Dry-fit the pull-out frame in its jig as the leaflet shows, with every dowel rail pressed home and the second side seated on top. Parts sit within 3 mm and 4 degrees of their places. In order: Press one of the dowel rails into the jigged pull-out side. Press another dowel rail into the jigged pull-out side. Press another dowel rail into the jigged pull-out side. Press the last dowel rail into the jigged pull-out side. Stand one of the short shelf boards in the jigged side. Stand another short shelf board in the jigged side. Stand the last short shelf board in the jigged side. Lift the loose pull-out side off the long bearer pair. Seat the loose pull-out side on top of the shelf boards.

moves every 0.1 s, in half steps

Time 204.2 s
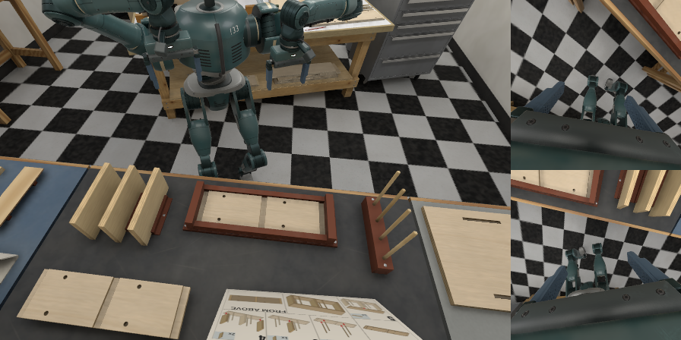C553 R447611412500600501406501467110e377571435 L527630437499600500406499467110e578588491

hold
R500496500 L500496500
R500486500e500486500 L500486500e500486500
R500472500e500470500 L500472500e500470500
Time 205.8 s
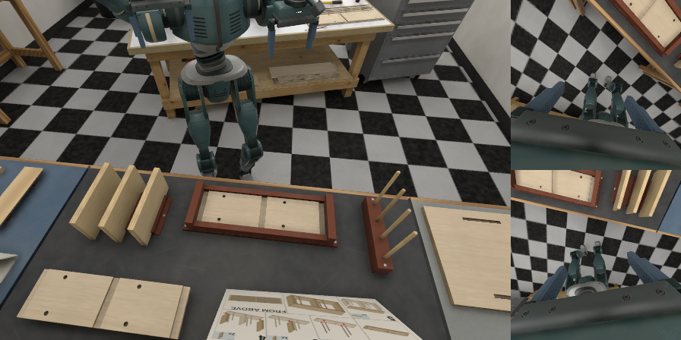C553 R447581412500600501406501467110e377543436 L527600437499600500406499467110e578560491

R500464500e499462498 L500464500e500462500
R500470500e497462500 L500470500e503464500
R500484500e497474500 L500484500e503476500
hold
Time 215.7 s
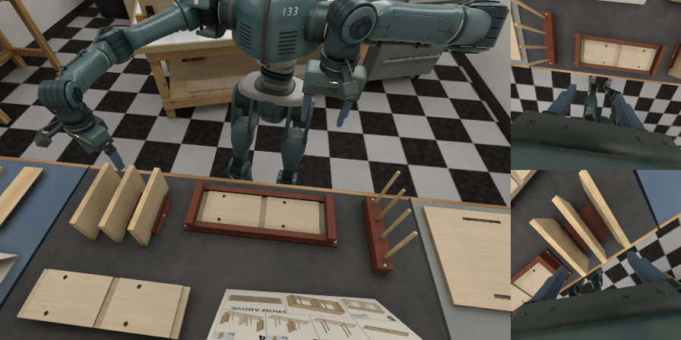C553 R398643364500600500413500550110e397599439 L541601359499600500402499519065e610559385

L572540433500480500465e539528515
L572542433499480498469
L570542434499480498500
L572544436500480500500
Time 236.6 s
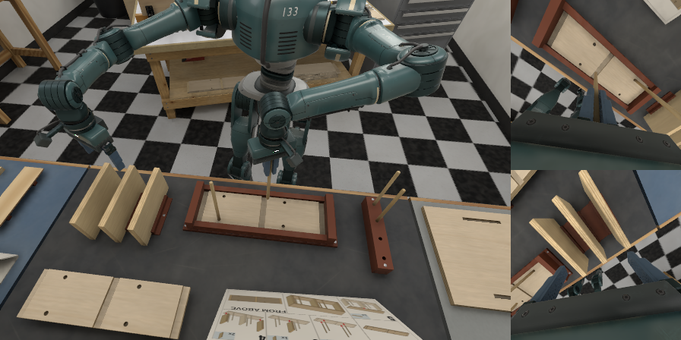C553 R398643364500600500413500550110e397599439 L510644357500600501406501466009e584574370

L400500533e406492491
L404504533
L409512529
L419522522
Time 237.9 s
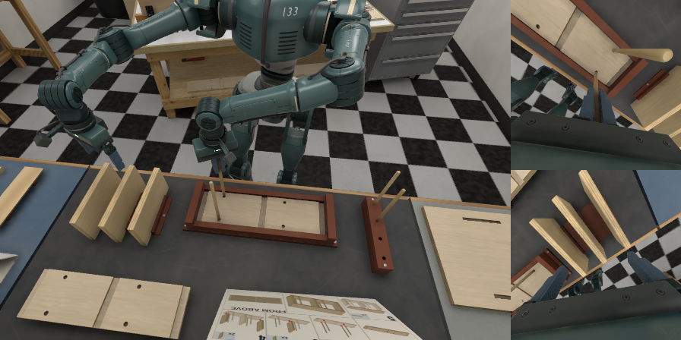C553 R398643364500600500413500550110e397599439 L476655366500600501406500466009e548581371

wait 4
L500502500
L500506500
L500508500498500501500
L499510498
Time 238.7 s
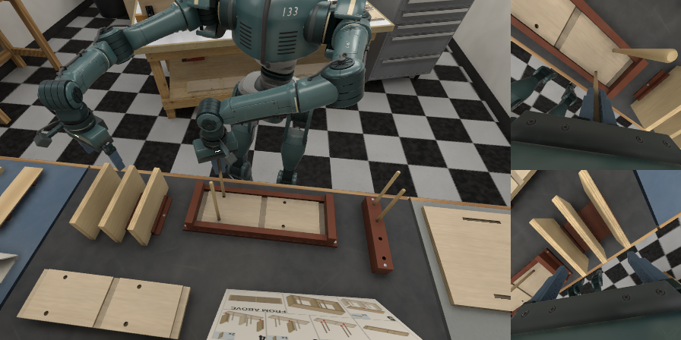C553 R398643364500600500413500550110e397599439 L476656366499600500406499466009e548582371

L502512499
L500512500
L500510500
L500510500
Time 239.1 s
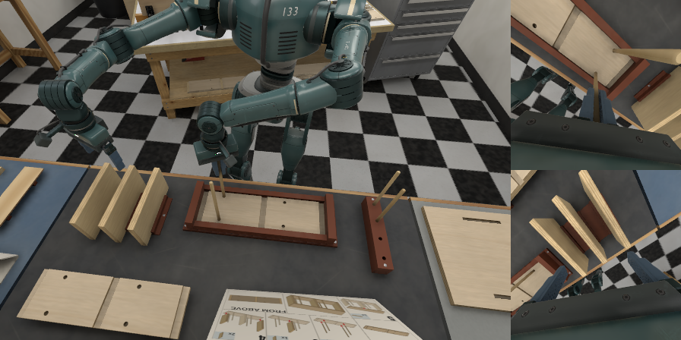C553 R398643364500600500413500550110e397599439 L476658366500600500406500466009e548583371

hold
L500508500
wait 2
L502508499
L502510499
L500514500
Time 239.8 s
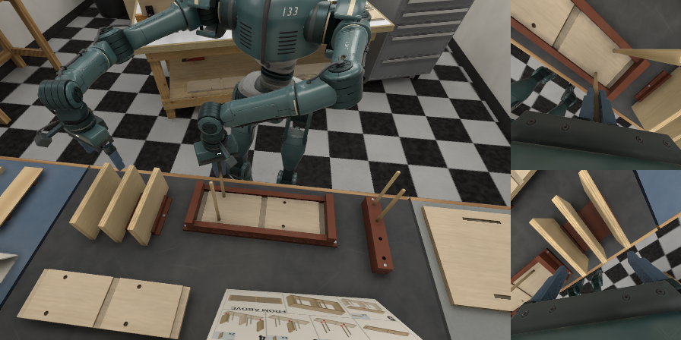C553 R398643364500600500413500550110e397599439 L476659366499600500406499466009e548583371

L500518500
L500522500
L502526499
L502522499
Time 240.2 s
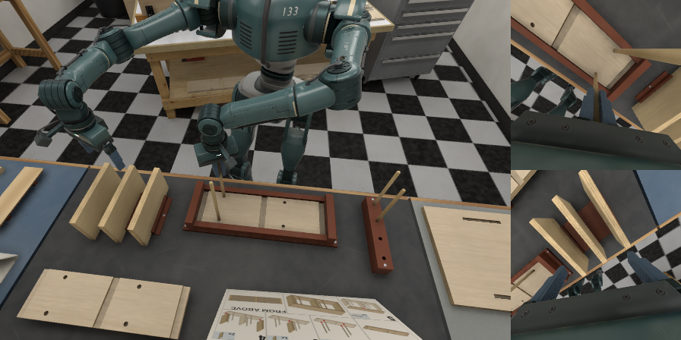C553 R398643365500600500413500550110e397599439 L476660366500600500406500466009e547584371

hold
L500524500
hold
L502520499
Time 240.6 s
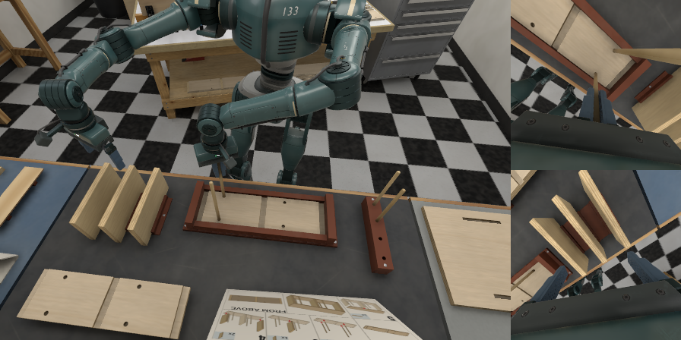C553 R398643365500600500413500550110e397599439 L475660366500600500406500466009e547584371

L502516499
L502510499
L502506499
L500502500
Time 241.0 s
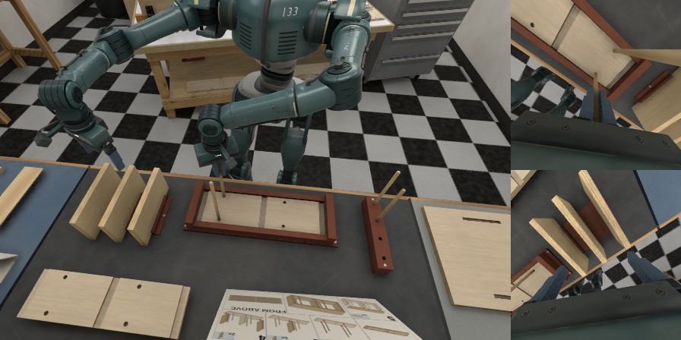C553 R398643364500600500413500550110e397600439 L476660366499600500406500466009e548584371

L500498500
hold
hold
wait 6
L500500500500500500521
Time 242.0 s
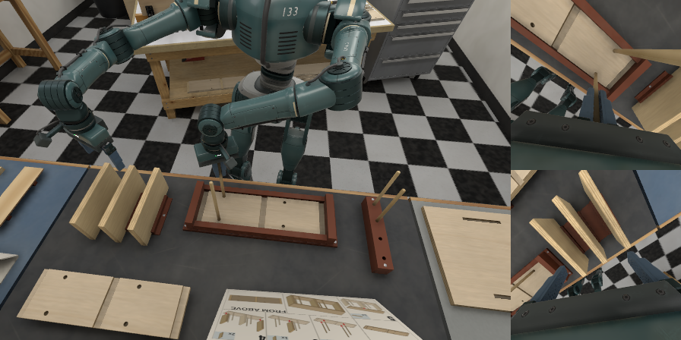C553 R398643364500600500413500550110e397599439 L476660366500600500406500466009e548584371

hold
hold
hold
hold
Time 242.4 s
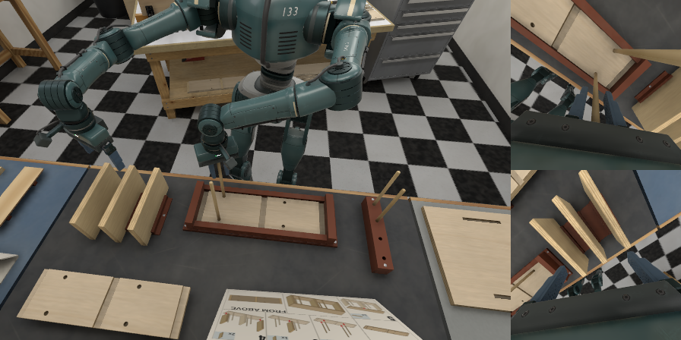C553 R398643364500600500413500550110e397599439 L476660366499600500406500466030e548584371

hold
L500498500
L500492500
L500480500
L500460500
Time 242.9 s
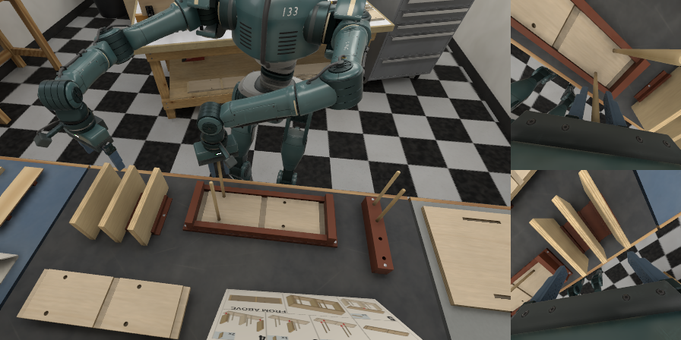C553 R398643364500600500413500550110e397599439 L476658366499600500406499466030e548583371

L503440500
L503422500
L507414500
L521422494
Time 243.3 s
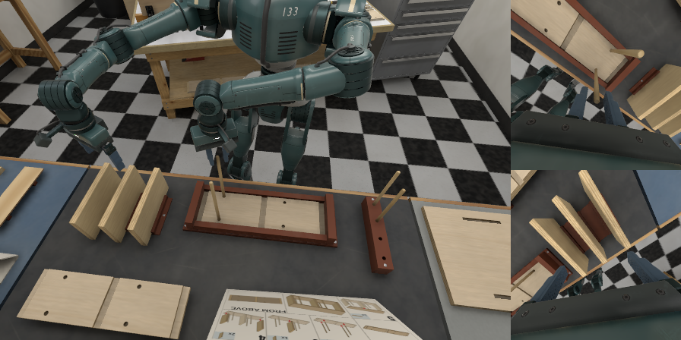C553 R398643364500600500413500550110e397599439 L476642366499600500406499466030e551575371

L543440490e543462497
L568466486e566470495
L588484483
L598496481
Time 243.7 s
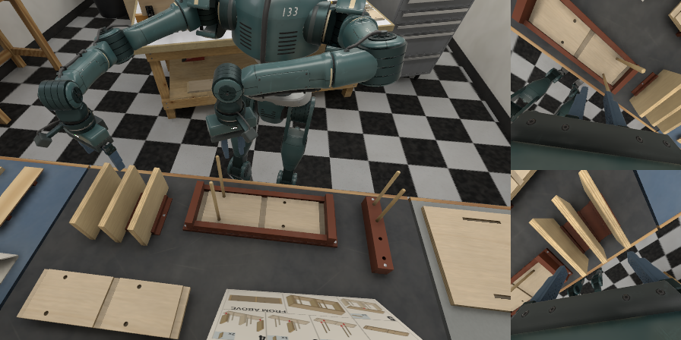C553 R397643364501600500413500550110e397600439 L490633363499600500406499466030e565568370

L603502480
L603504480
L603502480
L603502480
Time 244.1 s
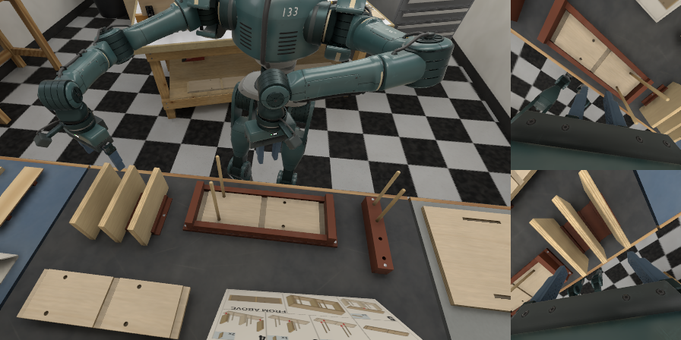C553 R398643364501600500413500550110e397600439 L513633359499600500406499466030e587570372

L604504479e591506527
L604504479e588504533
L604502481e585508539
L604502481
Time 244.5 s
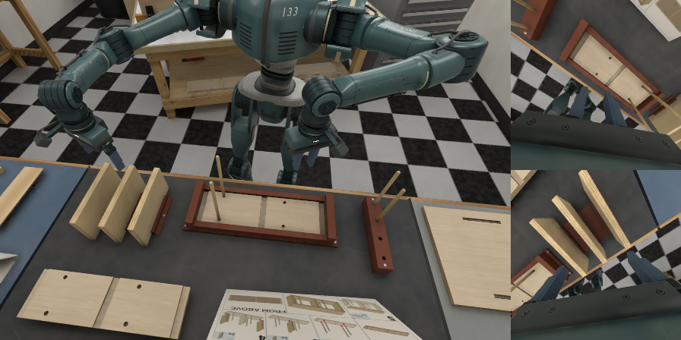C553 R398643364501600500413500550110e397600439 L536634354499600500406499466030e607571379

L603504480
L604504479
L604502479
L603502480
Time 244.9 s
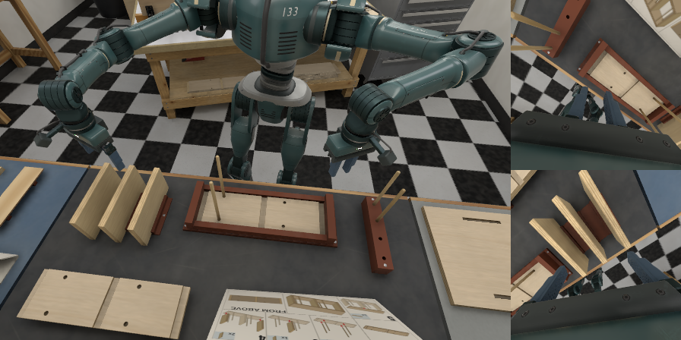C553 R398643364500600500413500550110e397599439 L560635350499600500406499466030e623576390

L603502480
L601502478
L603504480
L600504479
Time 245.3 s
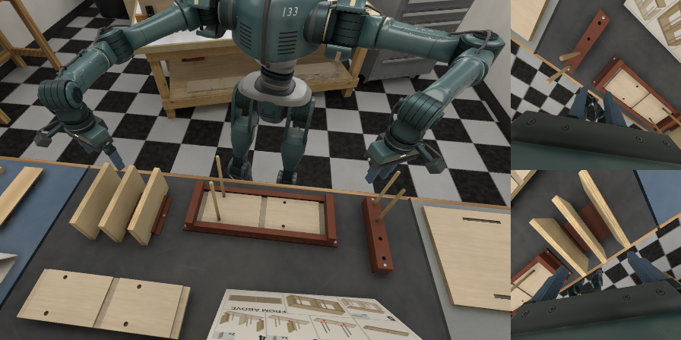C553 R398643364500600500413500550110e397599439 L582635346499600500406499466030e633581401

L594506481
L573508484
L552510488
L528510494
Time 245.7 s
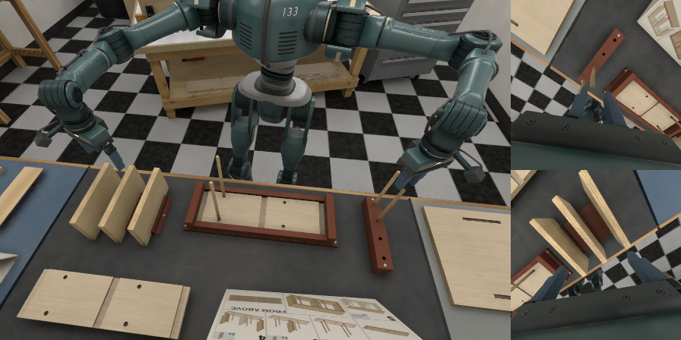C553 R398643364500600500413500550110e397599439 L598637343499600500406499466030e637583407

L510508497
hold
hold
L500500500
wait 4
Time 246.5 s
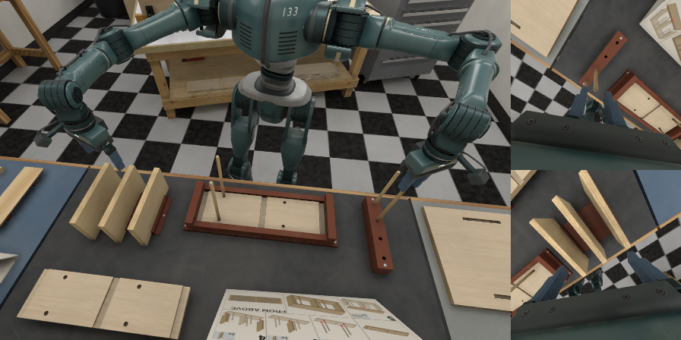C553 R398643364500600500413500550110e397599439 L601638342499600500406499466030e638584407

L500510500
L500526500
L501548502e497500500
L500566500499498498500e498500497
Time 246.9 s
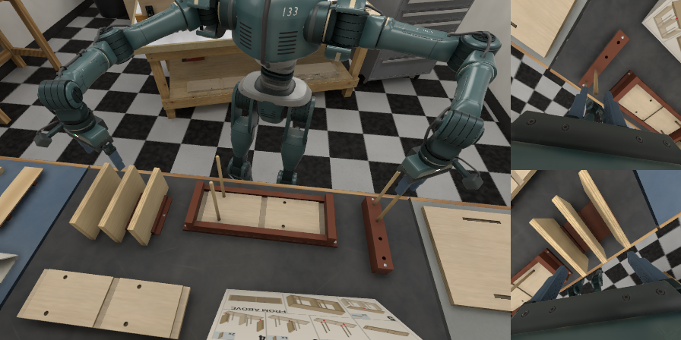C553 R398643364500600500413500550110e397599439 L601644342500600500406500466030e638584407

L500574500
L500576500500500500500
L500562500
L500546500
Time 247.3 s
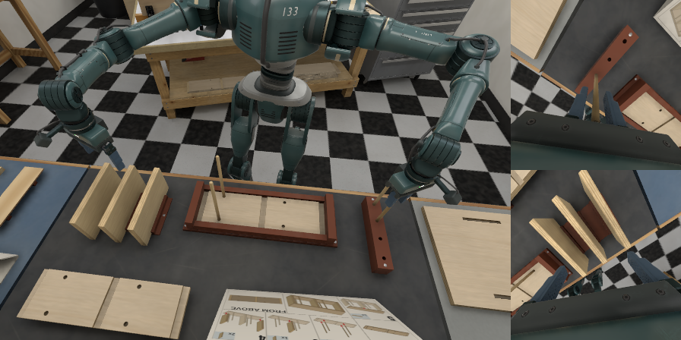C553 R398643364500600500413500550110e397599439 L601659342500600500406500465030e636585405

L500528500
L500516500
hold
L500502500
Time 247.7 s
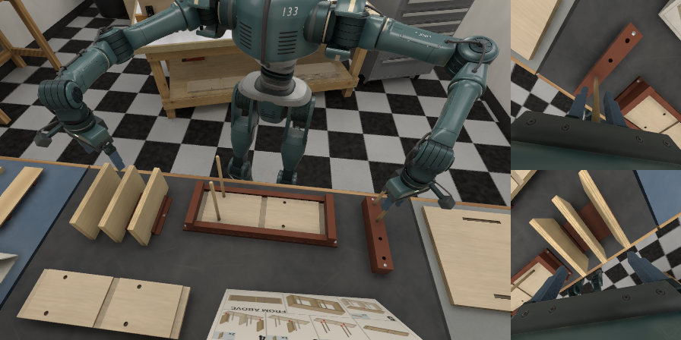C553 R397643364500600500413500550110e397599439 L601664342500600500406500465030e636586404

L500502500500500500470
hold
hold
hold
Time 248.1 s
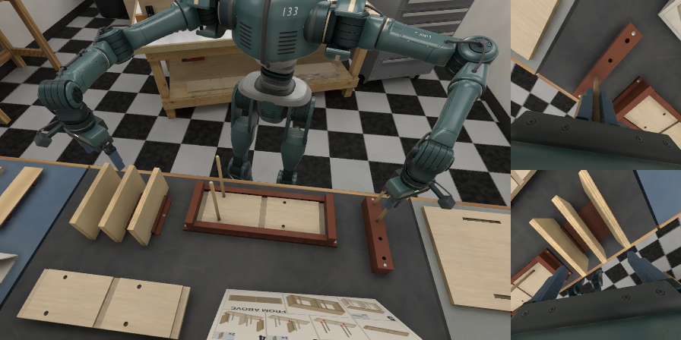C553 R397643364500600500413500550110e397599439 L601663342500600499406500465010e636586404

hold
hold
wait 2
L501494502
L501486502
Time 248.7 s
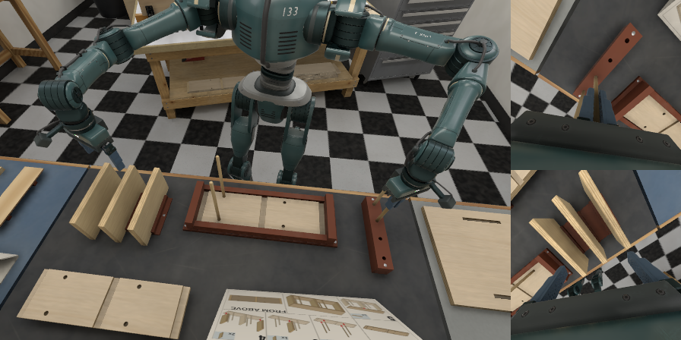C553 R398643364500600500413500550110e397599439 L601663342500600499406500465009e636586405

L500468500
L497452500
L494438499
L484434499
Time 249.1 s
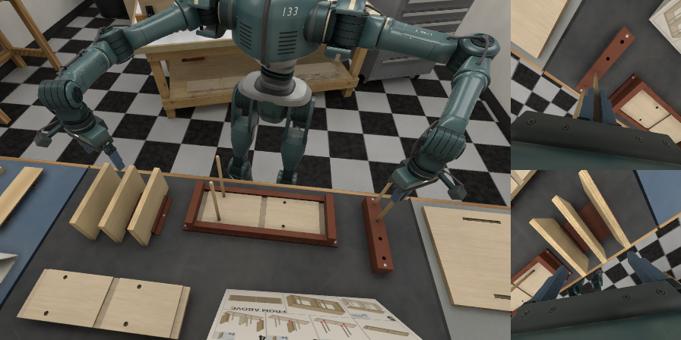C553 R398643364500600500413500550110e397599439 L600651342500600499406500465009e637585406

L463442498
L444458495
L425478494e471480459
L408494495e462478451
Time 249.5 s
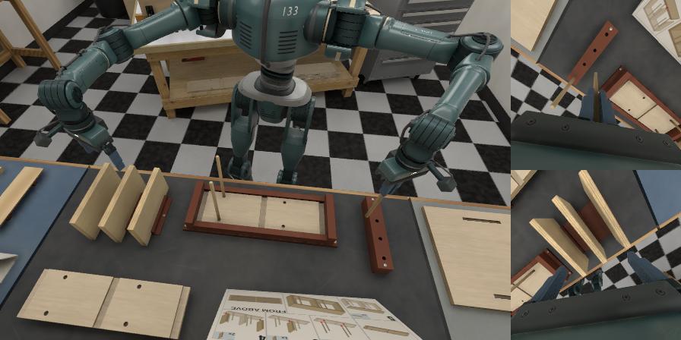C553 R398643364500600500413500550110e397599439 L586644341500600500406500465009e633582401

L400500493e452478444
L400500493
L400500493
L400502493
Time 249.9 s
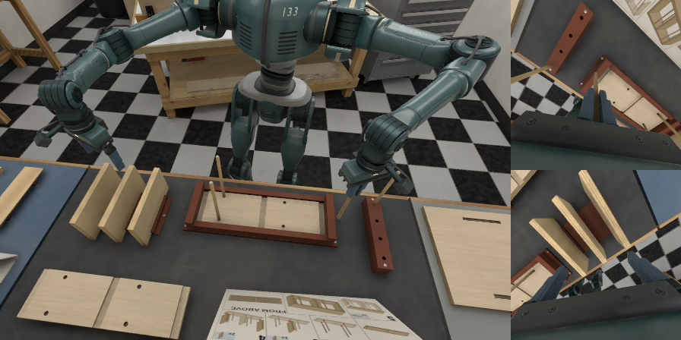C553 R398643364500600500413500550110e397599439 L563644339501600500406500465009e622578388

L400502493
L401502495
L405506494
L412514497e429496463
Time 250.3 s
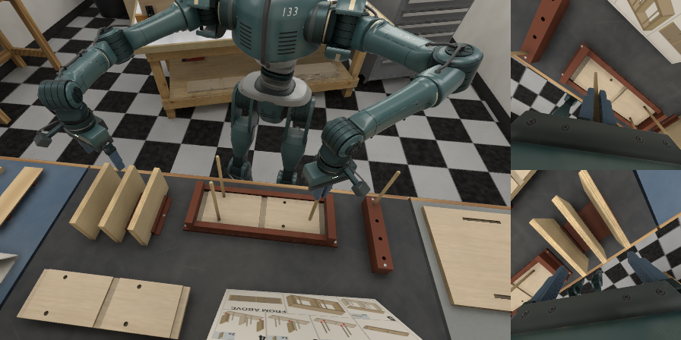C553 R398643364500600500413500550110e397599439 L542645338500600500406500465009e607577378

L424526500
L436532501
L450536503
L462534503
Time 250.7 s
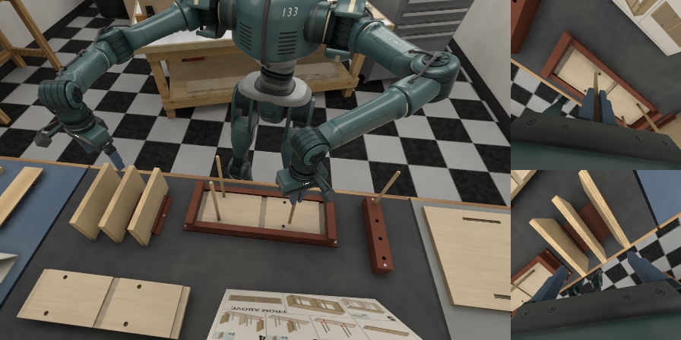C553 R398643364500600500413500550110e397600439 L529652338500600500406500465009e594579372

L474526502
L486514501
L494506502
L498502501
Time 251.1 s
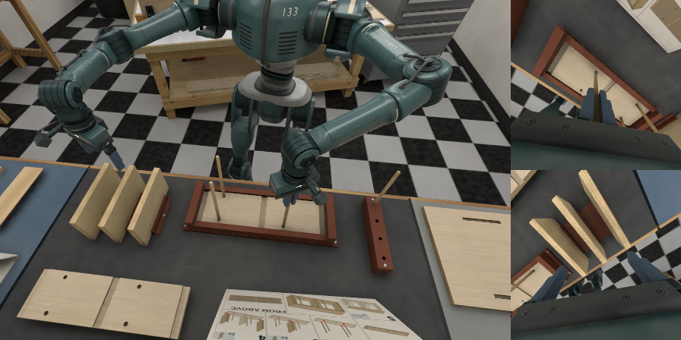C553 R398643364500600500413500550110e397600439 L526655339500600500406500465009e591581371

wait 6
L500502500
L502506499
L502510499
L500510500
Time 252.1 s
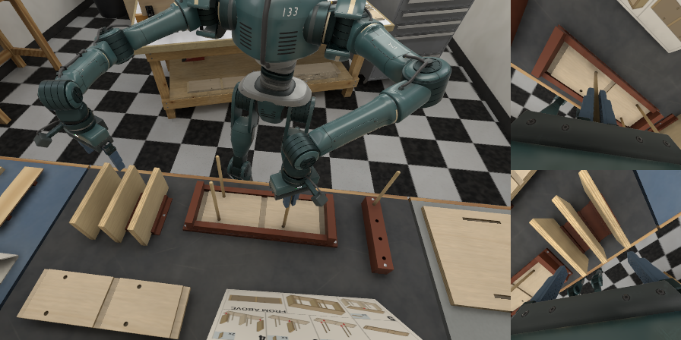C553 R398643364500600500413500550110e397600439 L526656338500600500406500465009e591581371

L500512500
L500512500
L500510500
L500510500
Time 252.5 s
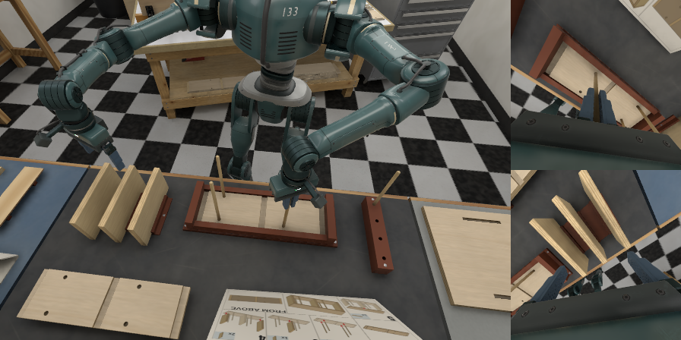C553 R398643364500600500413500550110e397600439 L526658338500600500406500465009e590582370

L500510500
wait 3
L500508500
L500510500
L500516500
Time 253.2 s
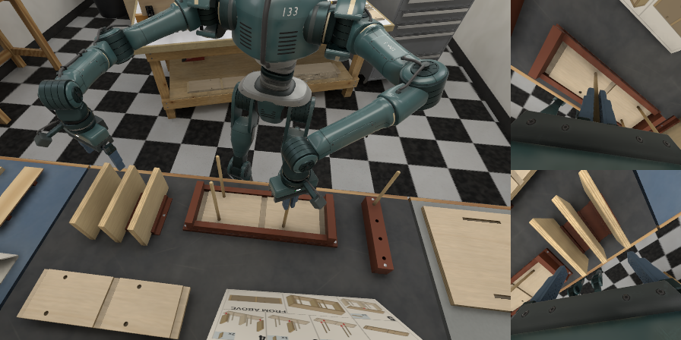C553 R398643364500600500413500550110e397600439 L526659338500600500406500465009e590583370

L500520500
L501524502498500501500
L503524500
L502522499500500500500
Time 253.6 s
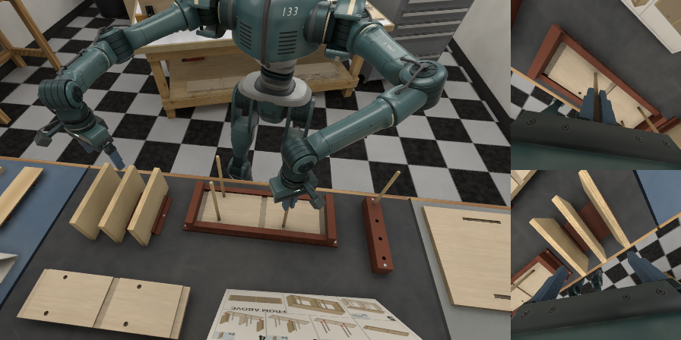C553 R398643365500600500413500550110e397599439 L526660339500600499406500465009e590583370

L502524499
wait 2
L502522499
L502518499
L502512499
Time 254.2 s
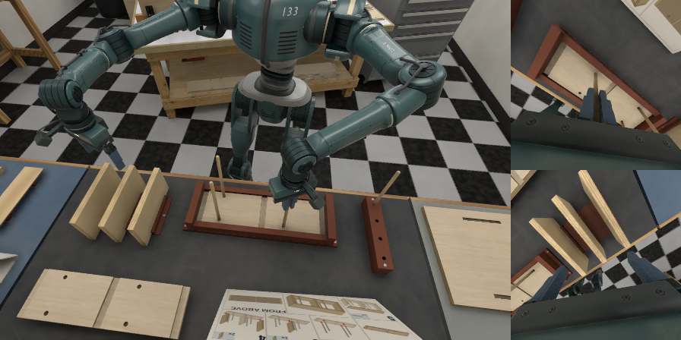C553 R398643365500600500413500550110e397600439 L526660338501600499406500465009e590583370

L503506500
L502502499
L502498499
hold
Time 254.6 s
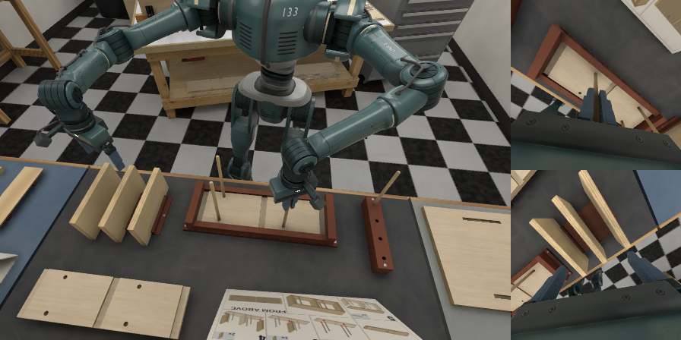C553 R397643364500600500413500550110e396600439 L526660338500600499406500465009e590583370

hold
hold
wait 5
L500500500499500498521
hold
